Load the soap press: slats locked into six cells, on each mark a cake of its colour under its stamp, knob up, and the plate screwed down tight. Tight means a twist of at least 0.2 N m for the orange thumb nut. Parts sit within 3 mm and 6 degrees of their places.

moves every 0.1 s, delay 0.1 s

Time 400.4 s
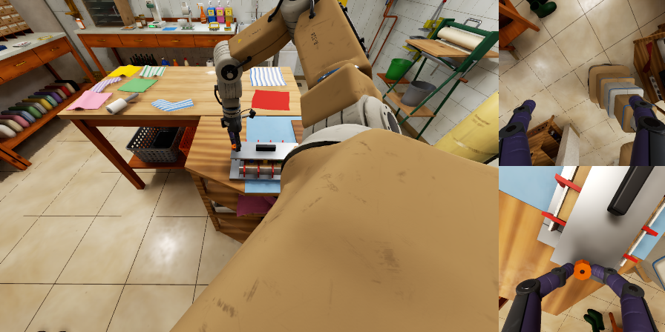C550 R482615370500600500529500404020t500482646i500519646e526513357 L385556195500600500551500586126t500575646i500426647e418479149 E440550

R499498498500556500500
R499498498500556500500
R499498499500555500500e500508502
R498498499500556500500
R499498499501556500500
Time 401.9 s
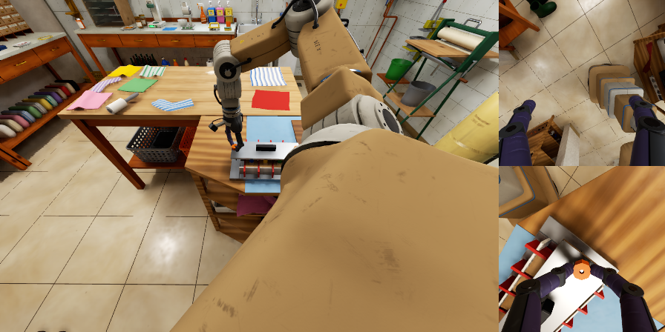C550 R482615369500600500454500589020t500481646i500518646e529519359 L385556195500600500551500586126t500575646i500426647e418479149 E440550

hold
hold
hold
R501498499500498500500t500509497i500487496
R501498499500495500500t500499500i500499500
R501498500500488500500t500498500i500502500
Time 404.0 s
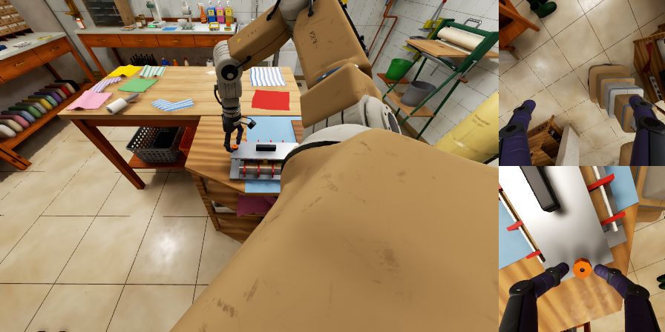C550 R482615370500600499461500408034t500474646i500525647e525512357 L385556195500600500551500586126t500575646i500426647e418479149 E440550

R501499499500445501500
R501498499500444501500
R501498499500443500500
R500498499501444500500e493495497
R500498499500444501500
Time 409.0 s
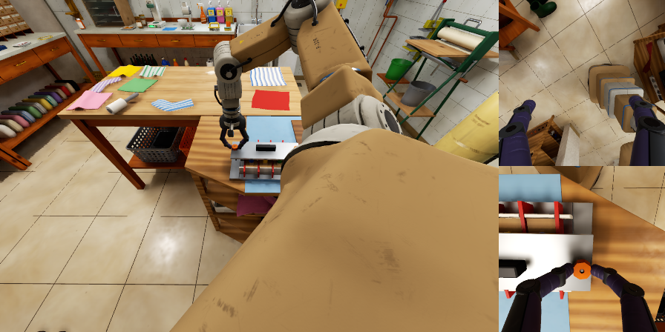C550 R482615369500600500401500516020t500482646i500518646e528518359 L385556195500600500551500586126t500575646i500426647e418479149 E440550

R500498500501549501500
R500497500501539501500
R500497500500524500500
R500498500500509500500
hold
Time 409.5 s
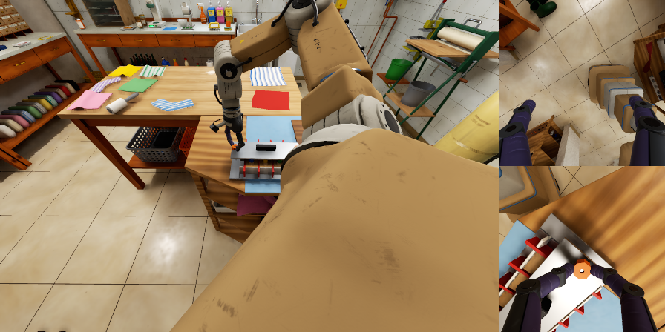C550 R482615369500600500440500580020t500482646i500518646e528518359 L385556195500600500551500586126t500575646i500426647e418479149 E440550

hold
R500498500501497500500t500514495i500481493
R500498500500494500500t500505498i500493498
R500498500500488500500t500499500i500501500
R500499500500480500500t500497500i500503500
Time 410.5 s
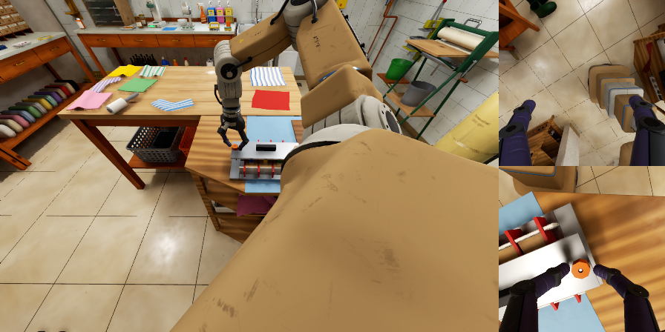C550 R482615370500600500407500537033t500474646i500525646e528516358 L385556195500600500551500586126t500575646i500426647e418479149 E440550

R500498498500442500500
R501498499500443500500
R501498499500442500500
R501499499500442500500e494495498
R501499498501443500500
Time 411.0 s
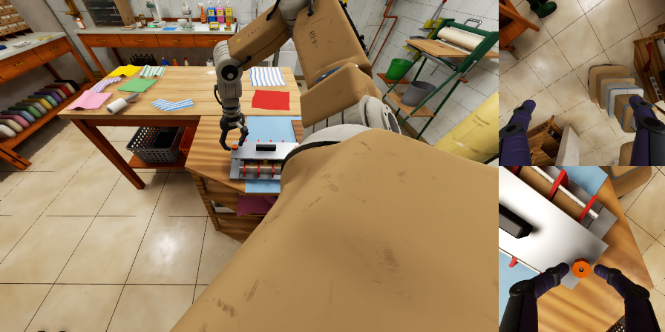C550 R482615370500600499421500439034t500474646i500525646e525511357 L385556195500600500551500586126t500575646i500426647e418479149 E440550

R501498499501442500500
R501498499500442500500
R501498499500443500500
R501498499500442500500
R501498499500442500500
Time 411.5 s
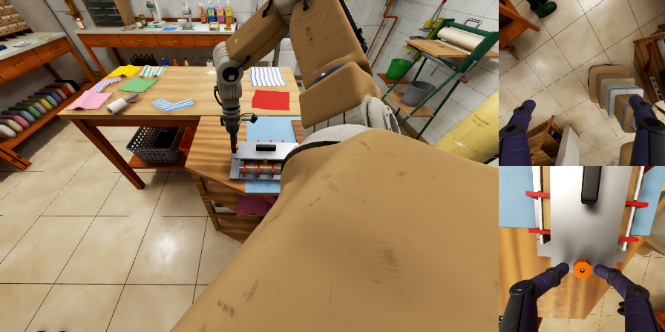C550 R482615370500600500511500401034t500474646i500525646e522508355 L385556195500600500551500586126t500575646i500426647e418479149 E440550

R500498499500442500500
R501499499500443500500e495497498
R501499498500443500500
R501499498500442501500e500501500
R501498499500443501500e500501500
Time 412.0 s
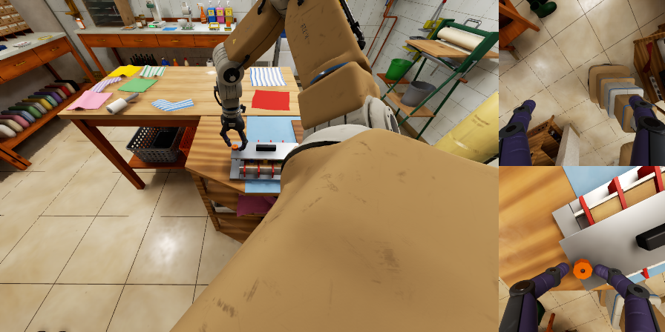C550 R482615370501600500591499459034t500474646i500525646e519505353 L385556195500600500551500586126t500575646i500426647e418479149 E440550

R501498499500442500500e500502501
R501498499500442500500e497501500
R500499499500443500500e497501500
R501498499500443500500e498501500
R501498499500442500500
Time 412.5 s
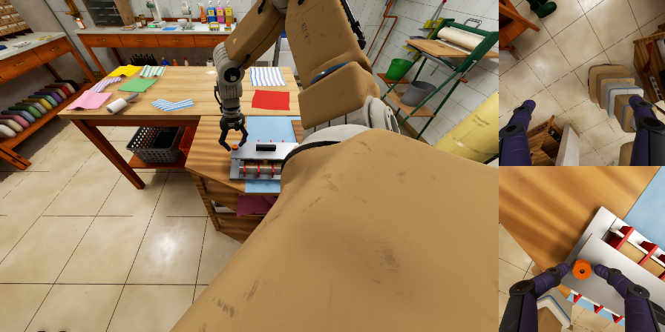C550 R482615369500600500583500556034t500474646i500525646e519505353 L385556195500600500551500586126t500575646i500426647e418479149 E440550

R501499499500444500500
R500498499500450500500
R500498499500459501500
R501498499500477501500
R502499499500491500500
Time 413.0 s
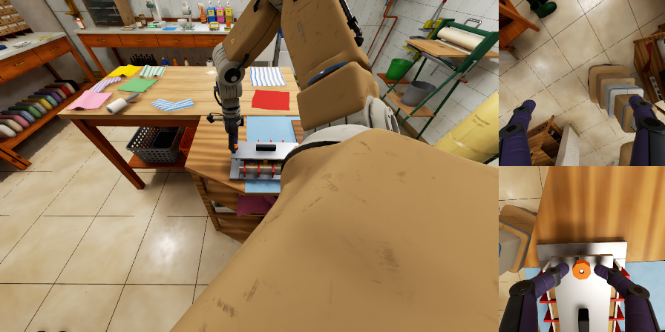C550 R482615370500600500505500600034t500474646i500525646e517502351 L385556195500600500551500586126t500575646i500426647e418479149 E440550

hold
hold
R500498499500503500500t500506500i500495500
R500498499500506500500
R500498499500512500500t500506500
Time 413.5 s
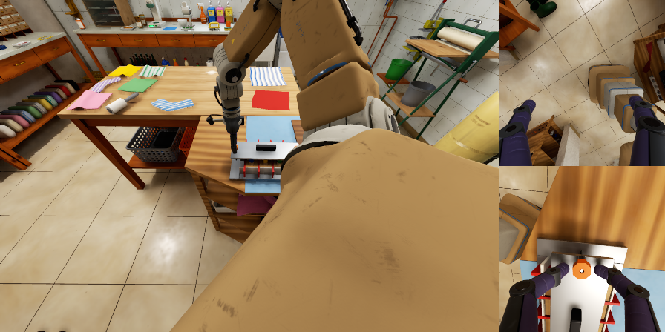C550 R482615369500600500498500600032t500475646i500524646e516502351 L385556195500600500551500586126t500575646i500426647e418479149 E440550

R501498499501519500500t500506500i500495500
R501499499501527500500t500501500i500499500
R501499499500535500500t500506498i500492498
R501499499500545500500t500510496i500486495
R501498499500552500500t500514494i500480492
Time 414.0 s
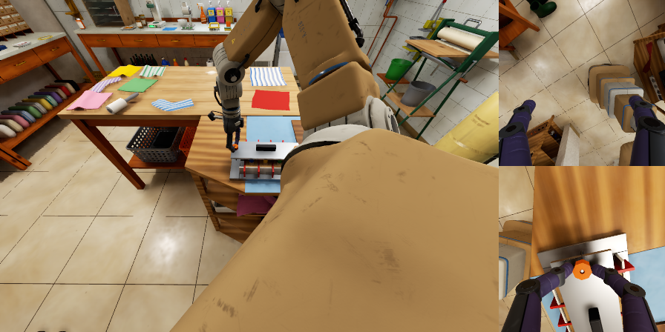C550 R482615370500600500544500590022t500481646i500520647e519504353 L385556195500600500551500586126t500575646i500426647e418479149 E440550

R501498499500556500500t500515494i500479491
R501498499500558500500t500516493i500477490
R501498499500557500500t500516493i500476489
R501498498501558500500
R500498498501558500500e505510505
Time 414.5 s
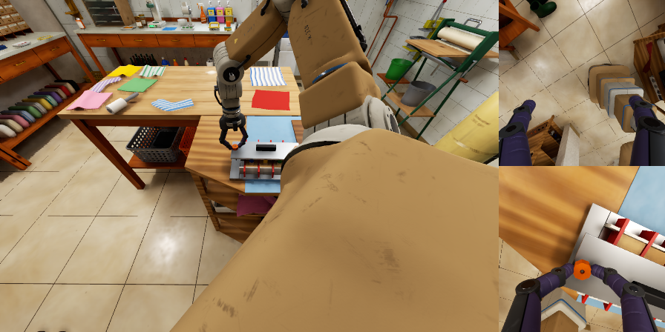C550 R482615370500600499598500522020t500482646i500519646e522507354 L385556195500600500551500586126t500575646i500426647e418479148 E440550

R500498498500558500500
R500498498500559500500
R500497498500557500500
R500497498500557500500
R500498498500558500500
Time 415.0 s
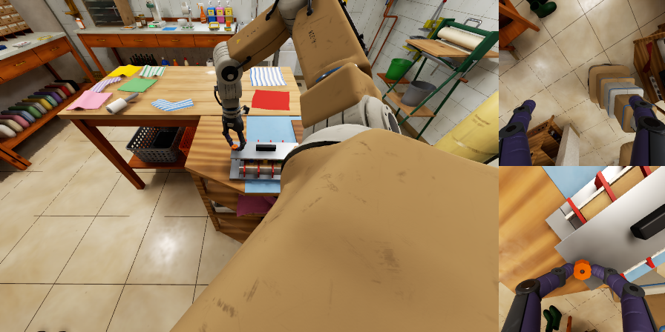C550 R482615369500600500569500427020t500482646i500519646e525512356 L385556195500600500551500586126t500575646i500426647e418479148 E440550

R499498498500558500500
R499497498500557500500
R499497499500558500500e502509503
R499498499500558500500
R499497499500558500500
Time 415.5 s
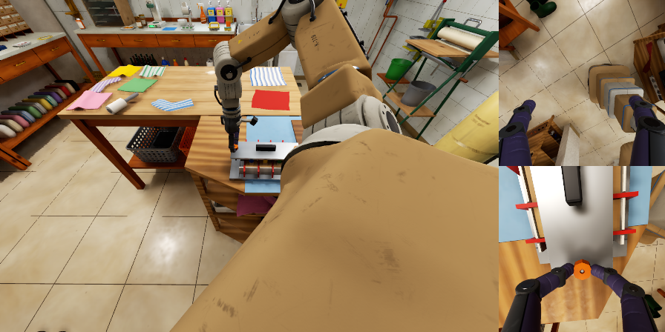C550 R482615369500600500473500404020t500482646i500519646e527516358 L385556195500600500551500586126t500575646i500426647e418479149 E440550

R499497499501557500500
R499498499501557500500e498500500
R499497499501557501500
R499497500500558501500
R499497500500557500500e498500500
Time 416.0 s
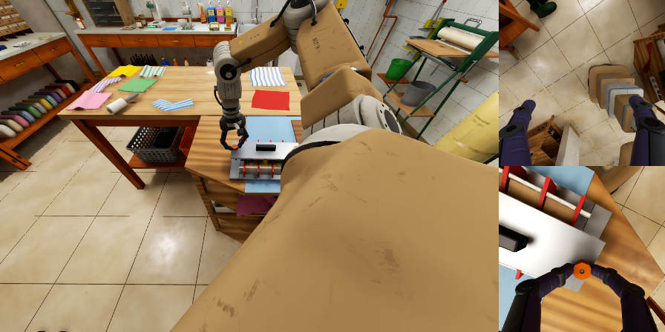C550 R482615369500600500403500474020t500482646i500518646e528518359 L385556195500600500551500586126t500575646i500426647e418479149 E440550

R499497500500558500500
R499497500501557500500
R500497500501550500500
R500497500500539500500
R500497500500523501500
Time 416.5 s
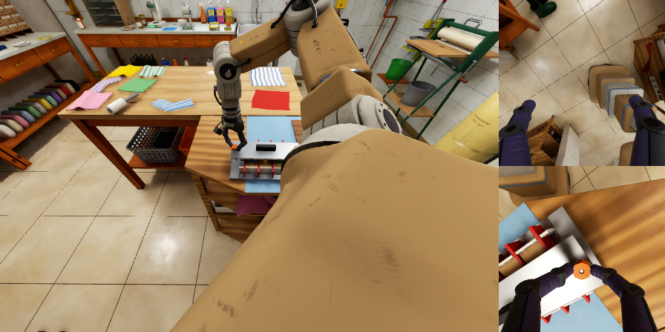C550 R482615369500600500425500566020t500481646i500518646e529519359 L385556195500600500551500586126t500575646i500426647e418479149 E440550

R500497500501509501500
hold
hold
R500498500500498500500t500513495i500483493
R500498500500495500500t500504498i500494498
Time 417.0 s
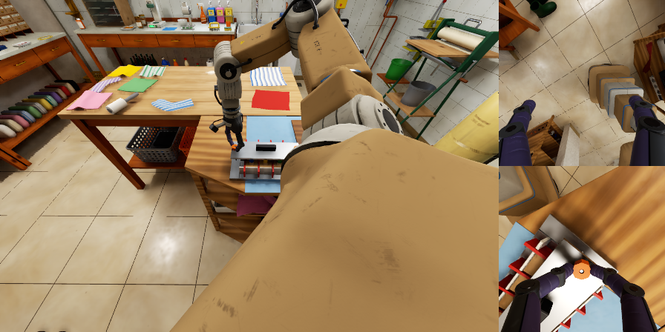C550 R482615369500600500441500581020t500481646i500518646e529519359 L385556195500600500551500586126t500575646i500426647e418479149 E440550

R500498500500488500500t500499500i500501500
R501498499500480500500t500497500i500503500e495493498
R501498499500472500500t500496500i500505500
R501498499500465500500
R501499499500456500500
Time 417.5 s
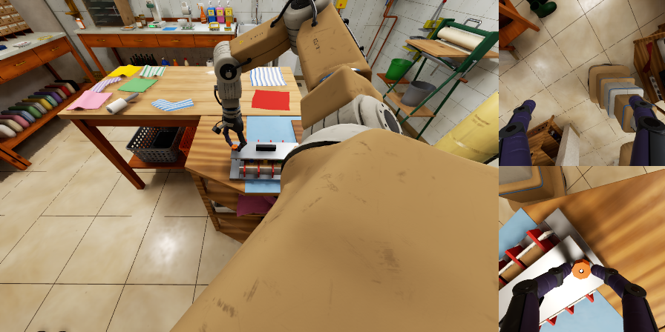C550 R482615370500600500422500563026t500477646i500521646e528517359 L385556195500600500551500586126t500575646i500426647e418479149 E440550

R501498499500448501500t500499500i500502500
R501498499500444501500t500499500
R500498498500444500500i500502501
R500498498501443500500
R501499499501444500500
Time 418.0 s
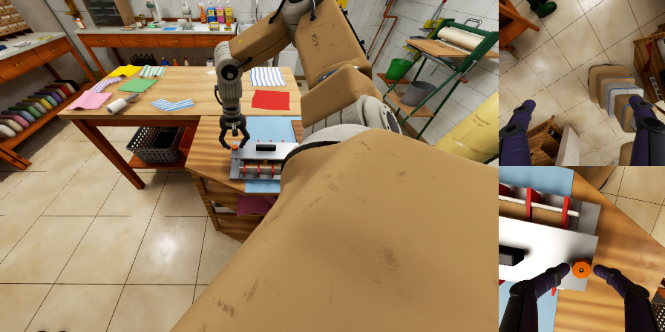C550 R482615370500600499403500478032t500475646i500524646e526514358 L385556195500600500551500586126t500575646i500426647e418479149 E440550

R501499499500443500500
R501498499500443500500
R501498499500443500500
R501498499500444500500
R501498499500443500500e493495497
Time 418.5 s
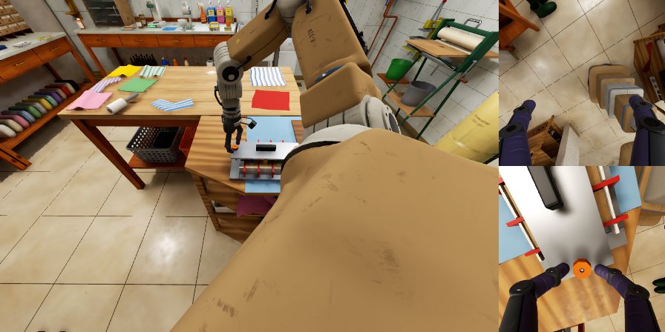C550 R482615370500600500466500406034t500475646i500525647e524510356 L385556195500600500551500586126t500575646i500426647e418479149 E440550

R501498498500443500500
R500499498500444500500
R500499499500444500500
R501498499500443501500
R501498499500443501500e495495497
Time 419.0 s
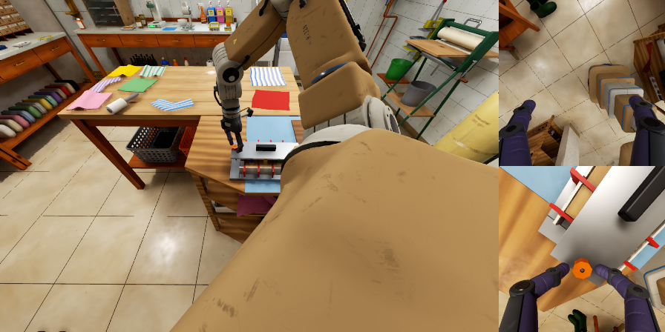C550 R482615370501600500570499428034t500475646i500525647e520505353 L385556195500600500551500586126t500575646i500426647e418479149 E440550

R501498499500443500500e498500500
R501498499500443500500
R501499499500444500500e499501500
R501499499500443501500e499501500
R501499499500443501500e500502501
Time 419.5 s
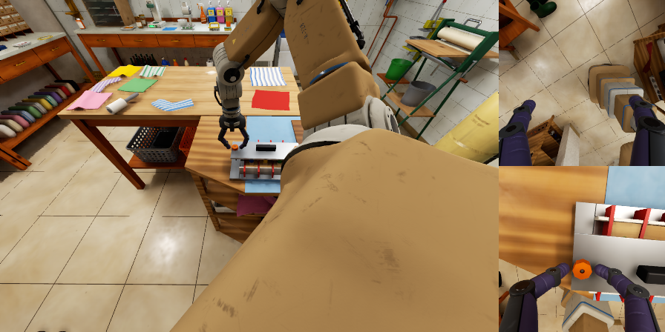C550 R482615370500600500599500510034t500475646i500525647e519505353 L385556195500600500551500586126t500575646i500426647e418479149 E440550

R501498499500445500500e498501500
R500498498501451500500
R500498499500460500500e500502501
R501498499500476500500
hold
